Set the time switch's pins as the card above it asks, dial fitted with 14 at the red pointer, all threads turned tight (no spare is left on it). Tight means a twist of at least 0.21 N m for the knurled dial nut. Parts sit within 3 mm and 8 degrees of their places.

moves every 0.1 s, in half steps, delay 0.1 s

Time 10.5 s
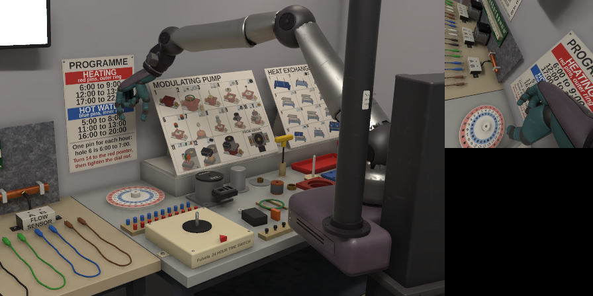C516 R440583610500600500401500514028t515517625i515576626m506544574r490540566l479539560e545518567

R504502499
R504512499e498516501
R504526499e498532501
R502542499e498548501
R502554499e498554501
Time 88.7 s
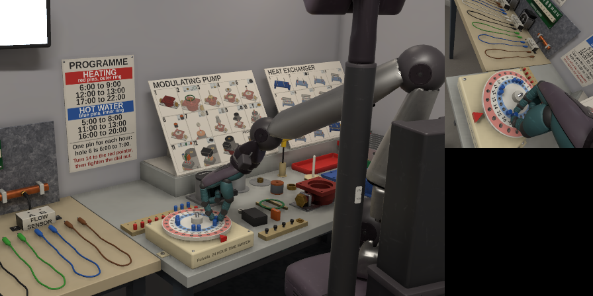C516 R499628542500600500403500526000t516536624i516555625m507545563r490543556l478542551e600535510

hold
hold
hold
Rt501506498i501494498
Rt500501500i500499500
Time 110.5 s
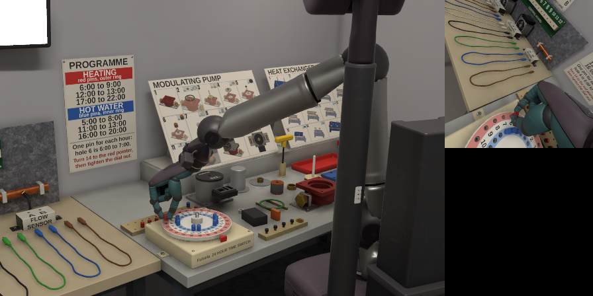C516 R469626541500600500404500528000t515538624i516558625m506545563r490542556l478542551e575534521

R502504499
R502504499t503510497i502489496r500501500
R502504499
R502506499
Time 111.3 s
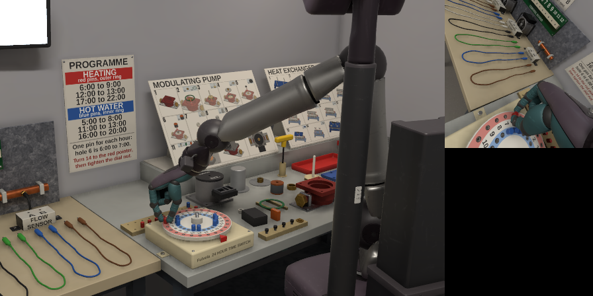C516 R469629540500600500404500528000t516537624i516557625m506545563r490543556l478542551e573535521

hold
R503500497
R502500495500498500500
hold
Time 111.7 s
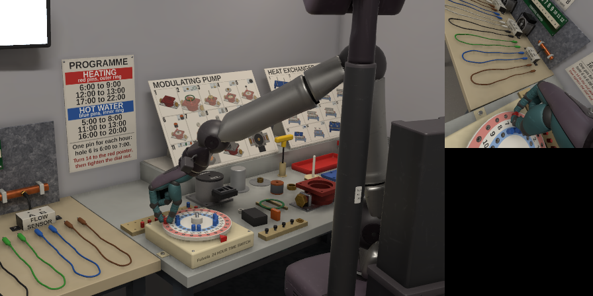C516 R469629540500600500404500528000t515537624i516557625m506545563r490543556l478542551e573535521

hold
hold
hold
hold
R503500501500502500500
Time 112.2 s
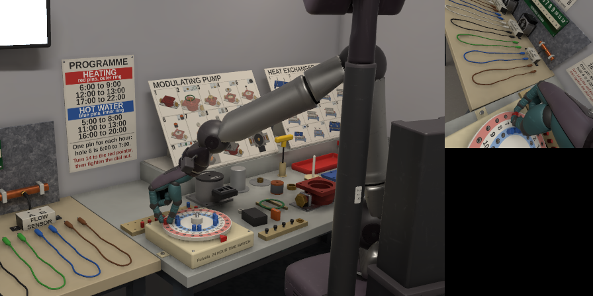C516 R470629540500600500404500527000t515537624i516557625m506545563r490543556l478542551e573535521

hold
hold
hold
hold
R501500502500502500500
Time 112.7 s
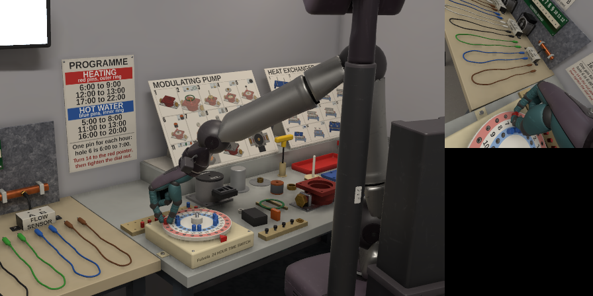C516 R470629540500600500404500528000t515537624i516557625m506545563r490543556l478542551e573535521

hold
hold
hold
Rt501508498i501493498
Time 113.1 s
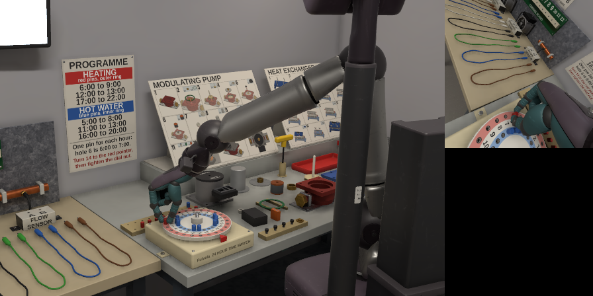C516 R469629540500600500404500529000t516537624i516557625m506545563r490543556l478542551e573535521

Rt500503499i500498499
Rt500499500i500501500
Rt500497500i499503500
Rt501497500i500504500
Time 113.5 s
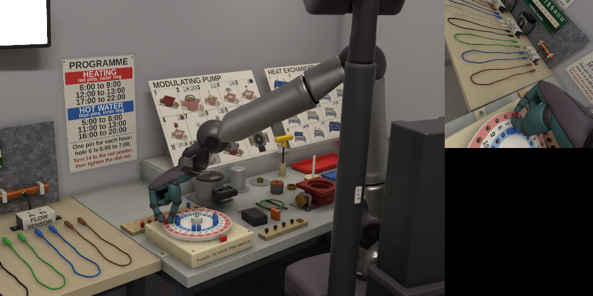C516 R469629540500600500404500529001t515536624i516558625m506545563r490543556l478542551e573535521

hold
Ri500501500
Rt500498500
R502496499
R502482499
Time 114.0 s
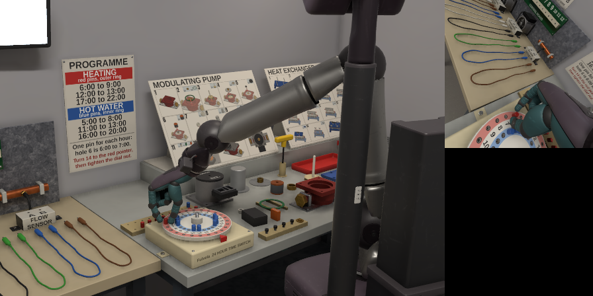C516 R469629540500600500404500529005t516533624i516561625m506545562r490543556l478542551e573535521

R499468503m500500501r500500501l500500501
R485456518i500501500m500499505r500500503l501498503
R465456539m500499504r500499504l501497504
R440472563m500499507r500498507l500499504
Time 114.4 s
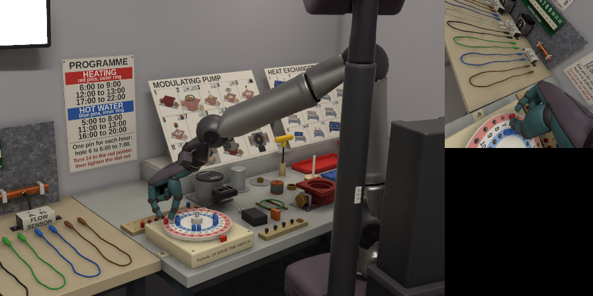C516 R469625541500600500404500529006t516532624i516561625m506545564r490543557l478541552e574534521

R425496579500498500500l500500503
R428536576i499500500m500501504r499500503l500500503
R444570561m500500502r500500502
R468584535m500500502l500500502
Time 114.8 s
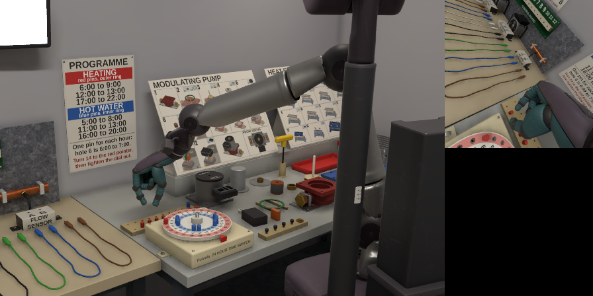C516 R457623553500600500404500528006t516532624i516562625m506544571r490541564l478540557e563537526

R487578516m500500502
R499554503m500500502r500499501l501500501
R502534499m500500502
hold
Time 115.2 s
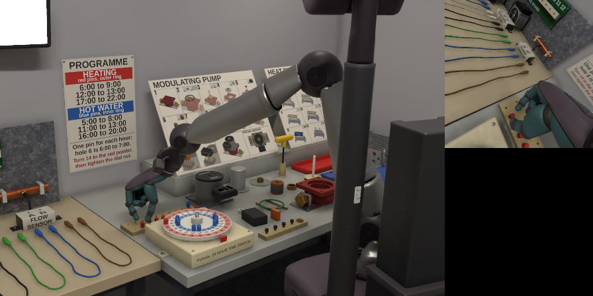C516 R453637557500600500404500528006t516532624i515562625m506544573r490540565l478540559e554541531

hold
hold
hold
Rt499505500i500496500
hold
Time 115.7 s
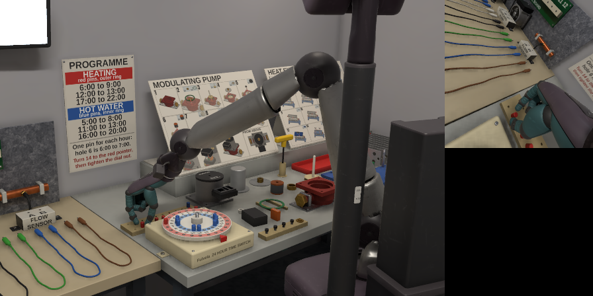C516 R453639557500600500404500528006t516532624i515562625m506544574r490540566l479540559e553541531

Rt500505500i501496500
Rt500505500i500496500
Rt500501500i500499500
Rt501504498i501496498m500500499r500501499
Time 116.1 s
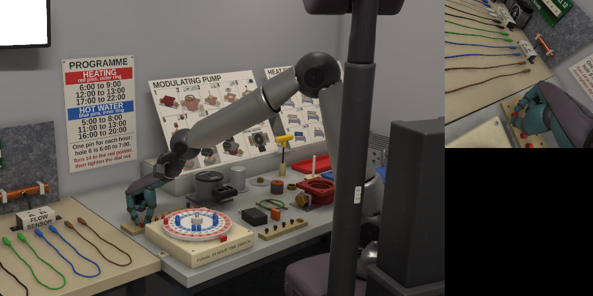C516 R453638557500600500404500528000t515536625i516559626m506544574r490540566l479540559e553541531

Rt501509497i501491497m500500497r500500497l500500498
Rt501511496i502490496
R504492499m500500497r500500497l501500497
R504480499t501511496i502490496m500500497r500500497
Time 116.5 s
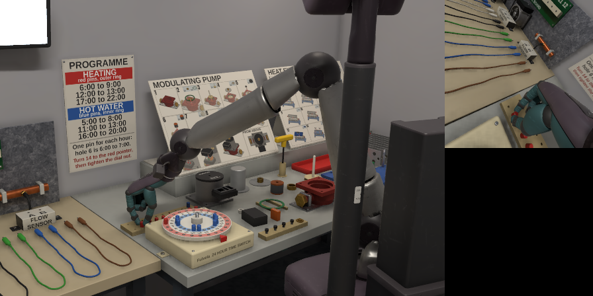C516 R453638557500600500404500528000t515537624i516557625m506544572r490540563l479540557e553541531

R503460497500496500500i501490497m500500497r500500497l501500498
R503438497500490500500m500500497r500500497l500500498
R512422487500484500500
R527414471500482500500m500500497r500501497l500500498
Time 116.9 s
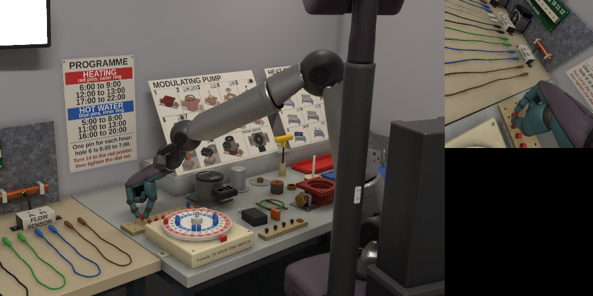C516 R453632557500600500403500525000t515538624i516557625m506544568r490540560l479540554e556540531

R545426449500482500500
R561450428500482500500m500500497l500501498
R570480418500482500500
R572498418500480500500m500501498r499501499
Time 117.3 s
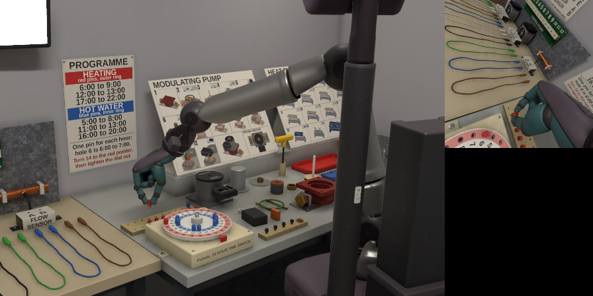C516 R460620548500600500401500514000t515538624i516557625m507544565r491541558l479540552e566536528

R563514428500480500500
R546528447500480500500m500501498l500501499
R529534468500486500500m500500499r500501499
R514526486
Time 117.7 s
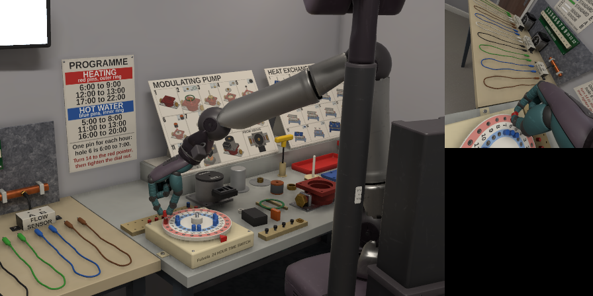C516 R470623536500600501400500503000t515538624i516557625m507545563r490541557l478541551e577534523

R505516496
R502506499500498500500
hold
hold
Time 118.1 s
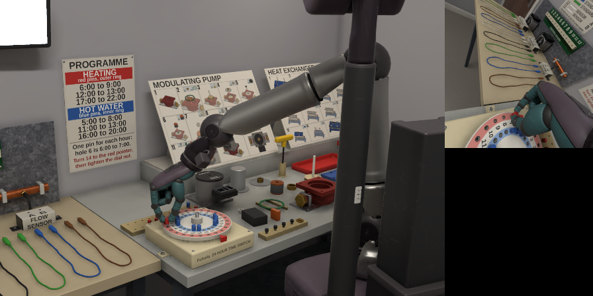C516 R471626535500600501400500500000t515538624i516557625m507545563r490542556l478542551e576534524

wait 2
R503498501
R503500501
hold
R503504501
R503504501
R503506501
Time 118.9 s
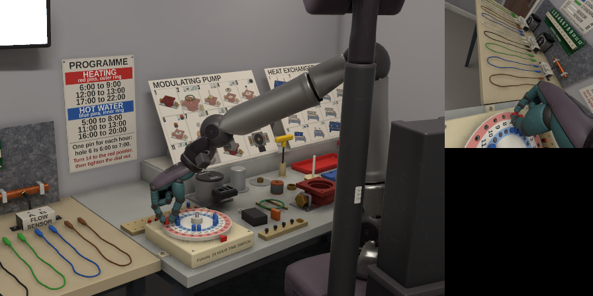C516 R471627536500600501400500500000t515538624i516557625m507545563r490542556l478542551e576534524

R502504499
R502506499
R502506499
R502506499
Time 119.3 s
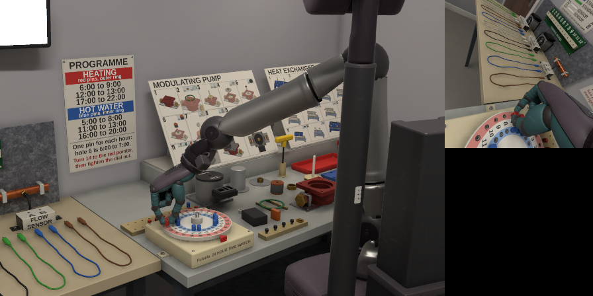C516 R471628536500600501400500500000t515538624i516557625m507545563r490542556l478542551e576534524

R502504499
hold
hold
hold
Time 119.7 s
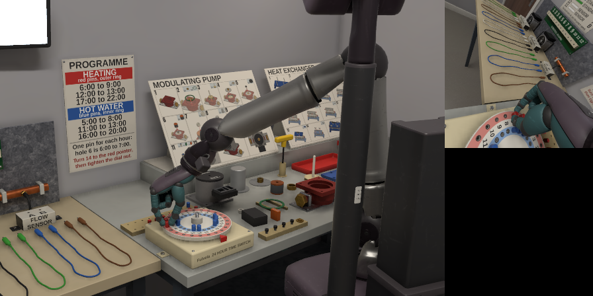C516 R471628536500600501400500500000t515538624i516557625m507545563r490542556l478542551e575535524

Rt501505499i501494498
Rt501500500i500499500
Rt500498500i500502500
Rt500497500i500504500
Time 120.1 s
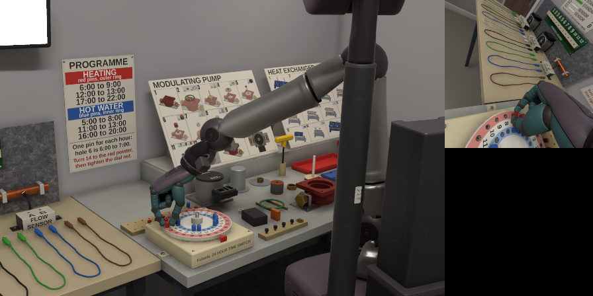C516 R471628536500600501400500500001t515536624i516558625m507545563r490542556l478542551e575535524

hold
Rt500498500m500500501
Rt500498500i499501500m500500502r500498503l500500503
Rt500498500m500499507r500498506l500499504
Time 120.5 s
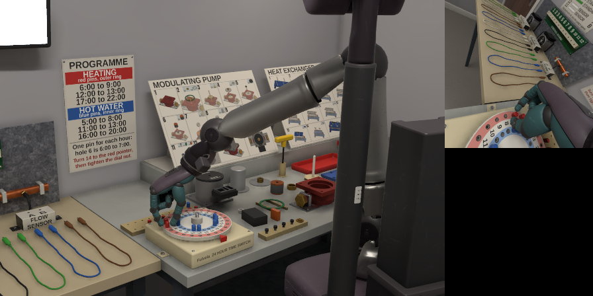C516 R471629536500600501400500500005t515533624i516561625m507545563r490542556l478542551e575535524

R503492501m500499504r500499505l501498506
R503480501m500499507r500500503l500499503
R497466510500504500500m500500505r500500502
R486456526500510500500i500501500m499500505r500500502l500500502
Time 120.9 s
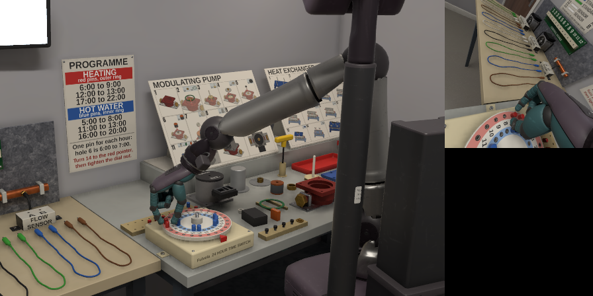C516 R471627536500600501400500500006t515532624i515562625m507543570r490540562l478540557e576534524

R472460551499516498500r500500502
R458472575500520500500r500500502
R449492593500522500500r500500502e443512523
R447510599500522500500l501499501
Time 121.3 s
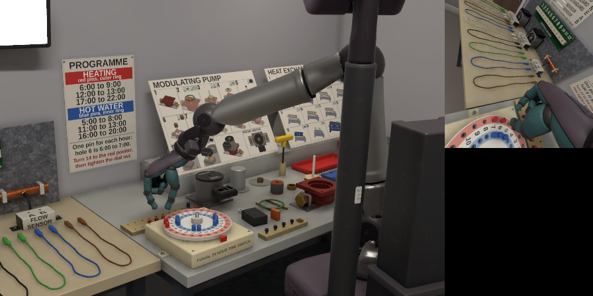C516 R466621545500600500400500509006t515532624i515563625m506544574r490540565l478540558e574535525

R454534588500520500500r500500501
R465562566500520500500
R481578541501520502500
R492578518501522502500
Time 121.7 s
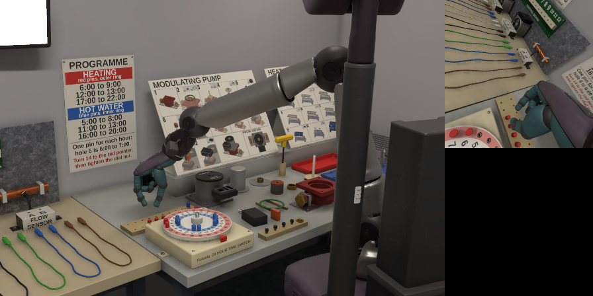C516 R458628559501600499402501522007t515532624i515563625m506544574r490540566l479539559e562538530

R500560504501518502500
R502538499
R502518499
hold
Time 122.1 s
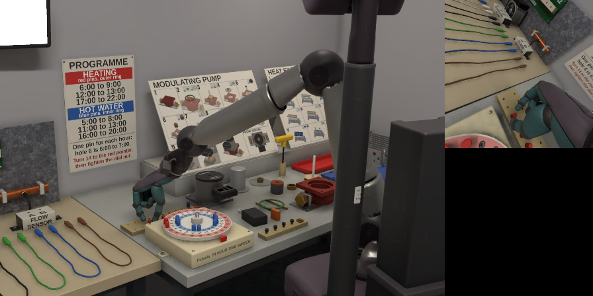C516 R457638561500600499405500531007t515532624i515563625m506544574r490540566l479539559e556540531

R504502499
hold
hold
R502498499
Rt500504500i500495500
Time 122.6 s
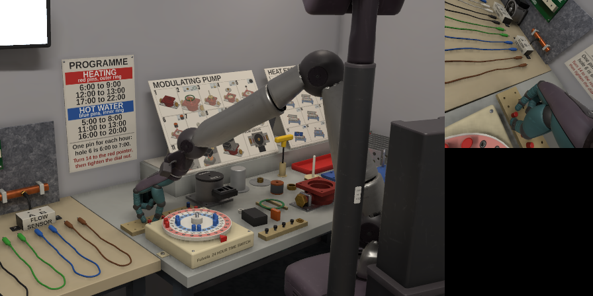C516 R457639561500600500405500531007t515532624i515563625m506544574r490540566l479539559e555540531

hold
Rt500504500i500495500
Rt500504500i500495500
Rt500501500i500497500
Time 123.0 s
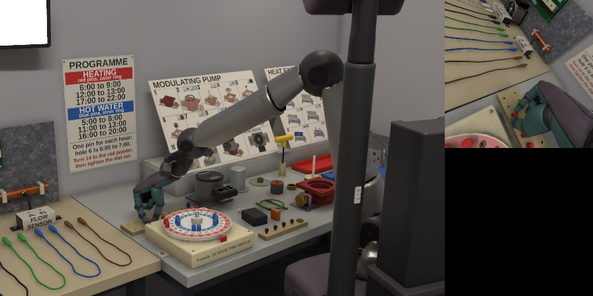C516 R457639561500600500405500531001t515535624i516558626m506544574r490540566l479539559e555540531

Rt501504498i501495498
Rt501508497i501492496m500500497r500500497l500500498
Rt502512496i502490496
R502490499t501511497m501500497r500500497l501500497
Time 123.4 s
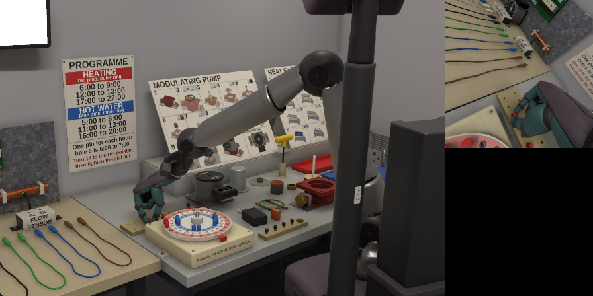C516 R457639561500600500405500531000t515536624i516556625m506544573r490540565l479539559e555540531

R502478499m501500497r500500497
R503454497500492500500m500500497r500500497l501501498
R504432494500478500500m500500497r500500497l500500498
R514416480500464500500
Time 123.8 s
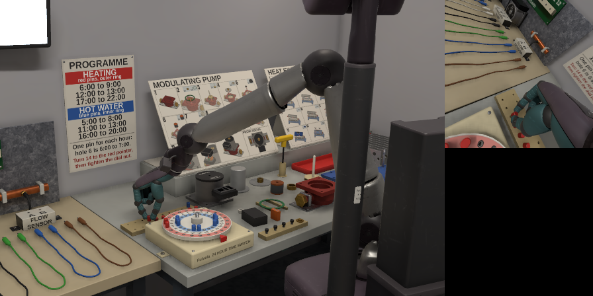C516 R457634560500600500404500529000t515537624i516557625m506544569r490540561l479540555e557540530

R526414456500456500500m500500497r500501497l500500498
R543430426500454500500
R554456405500454500500
R561482394500454500500m500500497r499501498l500501498
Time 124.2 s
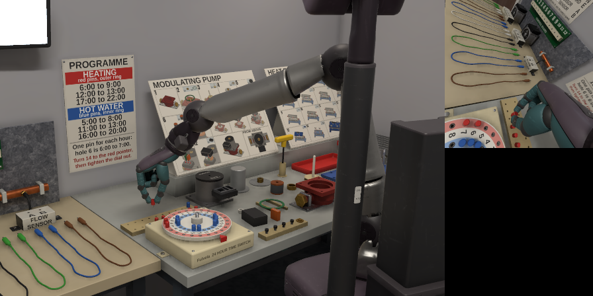C516 R461621552500600500400500504000t515537624i516557625m506544566r491541558l479540553e566537531

R563500393500454500500
R555514407498454501500
R541528432498454501500m500501499r500502499l500501499
R525532459498462501500
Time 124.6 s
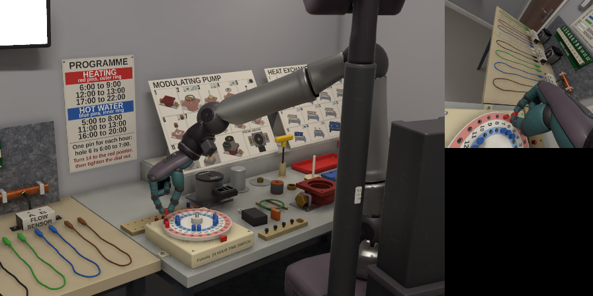C516 R471621535500600500403500477000t515537624i516557625m507544563r490541556l478541551e576535526

R512528481500476500500
R506518493
hold
hold
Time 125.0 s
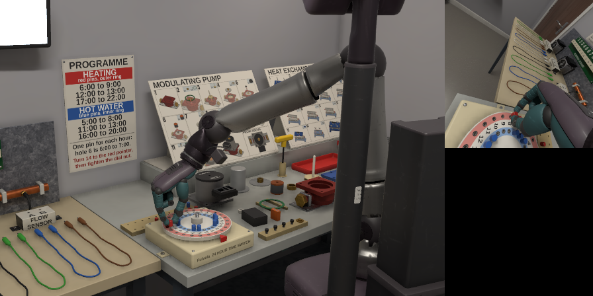C516 R473626531500600500407500463000t515537624i516557625m507545563r490543556l478542551e575535528

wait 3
R501500502
hold
R501504502
R503504501
